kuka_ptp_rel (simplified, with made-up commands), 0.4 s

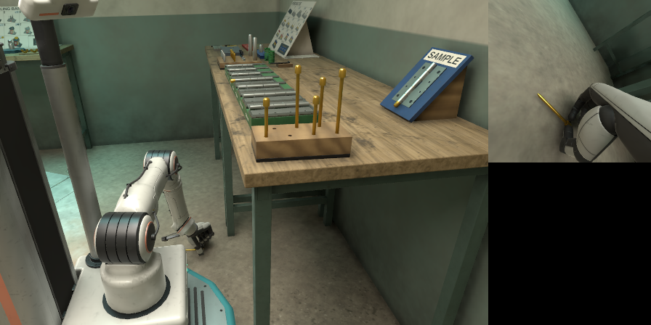R joints -79 81 78 -151 25 127, 237 658 2, 31 -4 -95, 12 99 0, 3, tips 25 49 155, 26 84 157, 8 61 105, -14 57 94, -31 56 84. Torso joints 17. Base. Camera 244 -710 1118, 13 89 -43, 99 -16 -2

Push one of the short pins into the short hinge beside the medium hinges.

GRIP(0.3)
SET_thumb({thumb_x -0.1, thumb_y 4.3, thumb_z 0.1})
SET_index({index_x 0.6, index_y -4.9, index_z -0.1})
